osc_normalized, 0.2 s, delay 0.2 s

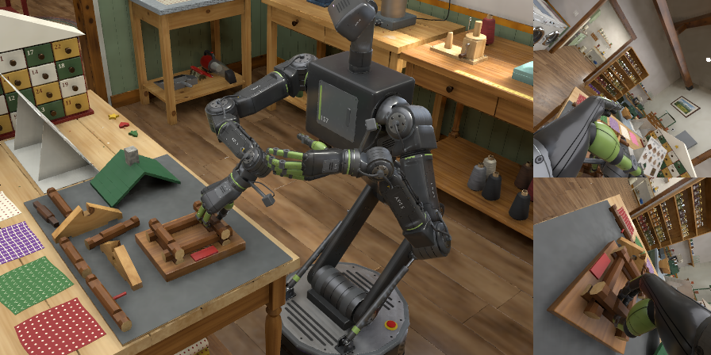R 529 -8 79, -3 -40 -92, 100 -7 0, 20, tips 14 29 124, 23 65 125, 6 65 126, -10 43 56, -22 41 51. L 424 171 363, 23 -97 3, -97 -23 -4, 96, tips 15 12 123, 21 -106 124, 4 -106 125, -13 -107 122, -28 -104 102. Base. Camera 1192 1115 1049, -51 -67 -54, -80 60 0

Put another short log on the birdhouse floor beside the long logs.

[0.000, -0.004, -0.005, 0.000, 0.000, 0.000, 0.88, 0.000, 0.000, 0.000, 0.000, 0.000, 0.000, 0.000, 0.000, 0.000, 0.000, 0.000, 0.000, 0.000, 0.000, 0.000, 0.000, 0.000, 0.000, 0.000, 0.000, 0.000, -1.00, 0.000, 0.000, 0.000, 0.000, 0.000, 0.000, 0.000, 0.000, 0.000, 0.000, 0.000, 0.000, 0.000, 0.000, 0.000, 0.000, 0.000, 0.000]
